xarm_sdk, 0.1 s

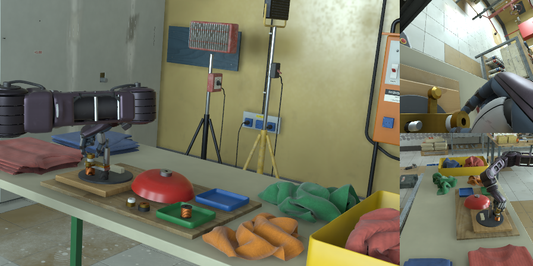R 501 2 102, 18 19 -97, -73 69 0, 9, tips 13 24 104, 13 55 105, 5 38 53, -8 36 47, -18 35 43. Base. Camera -644 -1062 505, 84 51 -20, 53 -84 7
arm.set_servo_cartesian([500.9, 2.5, 101.8, 179.9, 15.1, -133.4])
arm.set_gripper_position(98)
arm.move_thumb(13.4, 24.4, 104.2)
arm.move_index(12.8, 54.9, 105.5)
arm.move_middle(5.3, 37.6, 52.8)
arm.move_ring(-8.5, 36.2, 46.9)
arm.move_little(-18.1, 34.6, 43.1)
base.move(0.0, 0.0, 0.0)

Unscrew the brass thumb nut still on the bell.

arm.set_servo_cartesian([500.9, 2.9, 102.2, 180.3, 15.2, -139.3])
arm.set_gripper_position(118)
arm.move_thumb(14.4, 22.4, 104.2)
arm.move_index(12.8, 57.9, 105.5)
arm.move_middle(5.3, 37.7, 52.8)
arm.move_ring(-8.5, 36.3, 46.5)
arm.move_little(-17.8, 34.6, 43.2)
base.move(0.1, 0.0, 0.0)
